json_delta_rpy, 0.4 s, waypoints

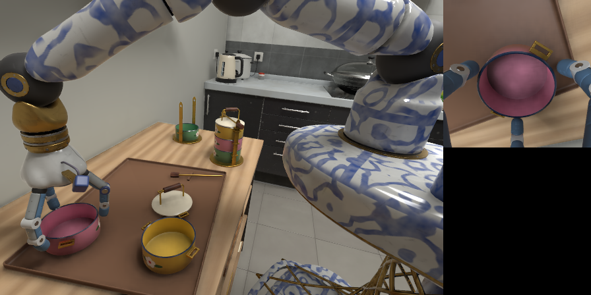R 422 497 54, 0 -1 -100, 36 93 -1, 103, tips 0 -58 147, 52 30 147, -51 30 147. Camera -4 553 375, 61 -67 -42, -71 -70 8

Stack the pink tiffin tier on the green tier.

{"arm": {"position": {"x": 0.1, "y": 0.2, "z": -11.3}, "rotation": {"roll": 0.1, "pitch": -0.1, "yaw": 0.0}, "grip": 0.55, "thumb": {"thumb_x": 0.0, "thumb_y": 12.0, "thumb_z": 0.0}, "index": {"index_x": -22.7, "index_y": -13.4, "index_z": -2.1}, "middle": {"middle_x": 23.5, "middle_y": -13.8, "middle_z": -2.1}}}
